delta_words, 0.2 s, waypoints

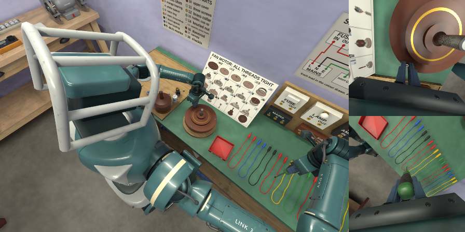R 439 656 154, 0 100 0, 94 0 35, 29. L 104 836 588, -1 100 0, -70 0 -71, 8. Base. Camera 928, -3 85 52, 100 3 0

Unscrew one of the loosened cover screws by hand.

R right 0 close 28 L right 1 ccw 28 close 3
